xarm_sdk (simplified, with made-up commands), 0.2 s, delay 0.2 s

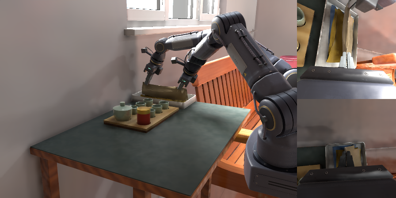R 757 -274 95, 46 -11 -88, 0 -99 13, 2. L 565 -271 91, 52 -41 -75, 0 -87 49, 2. Base. Camera 31 1024 411, 47 -84 -27, -87 -49 0
right.set_servo_cartesian([756.9, -273.8, 94.5, 171.7, -27.0, 4.0])
right.set_gripper_position(16)
left.set_servo_cartesian([565.4, -270.7, 91.1, 147.0, -26.8, 16.5])
left.set_gripper_position(15)
base.move(0.0, 0.0, 0.0)

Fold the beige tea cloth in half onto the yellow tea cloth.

right.set_servo_cartesian([756.7, -254.3, 74.1, 168.9, -26.6, 5.2])
right.set_gripper_position(14)
left.set_servo_cartesian([565.2, -251.3, 70.1, 151.2, -27.6, 14.6])
left.set_gripper_position(0)
